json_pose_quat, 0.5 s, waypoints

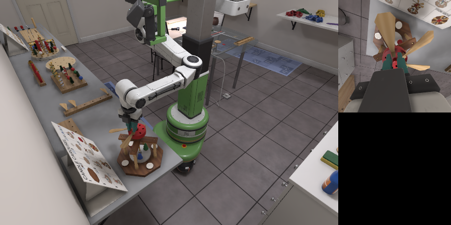R 657 345 1030, -1 -5 -100, 49 -87 4, 17. Base. Camera 952 977 1718, -48 -58 -66, -78 63 1
{"arm": {"position": [0.657, 0.345, 1.030], "rotation": [0.023, 0.967, 0.255, -0.012], "gripper": 0.017}, "base": [0.000, 0.000, 0.000]}

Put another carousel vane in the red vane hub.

{"arm": {"position": [0.632, 0.256, 1.054], "rotation": [0.018, 0.982, 0.185, -0.013], "gripper": 0.028}}
